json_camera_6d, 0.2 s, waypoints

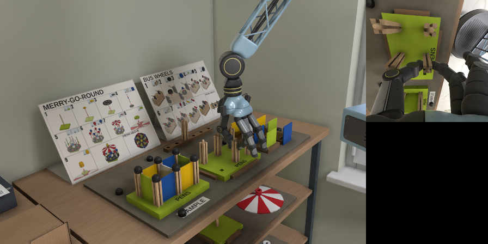R 184 75 1241, 10 95 31, 72 15 -68, 12, tips 0 -19 174, 30 94 176, 0 17 177, -30 95 176. Camera 627, -5 -93 -36
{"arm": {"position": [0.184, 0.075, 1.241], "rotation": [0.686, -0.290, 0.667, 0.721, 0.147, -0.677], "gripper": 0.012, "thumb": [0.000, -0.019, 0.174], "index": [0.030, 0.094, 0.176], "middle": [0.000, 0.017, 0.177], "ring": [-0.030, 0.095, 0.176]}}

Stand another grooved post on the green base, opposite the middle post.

{"arm": {"position": [0.184, 0.079, 1.243], "rotation": [0.686, -0.290, 0.668, 0.721, 0.147, -0.677], "gripper": 0.000, "thumb": [0.000, -0.002, 0.167], "index": [0.030, 0.094, 0.176], "middle": [0.000, -0.009, 0.165], "ring": [-0.030, 0.095, 0.176]}}
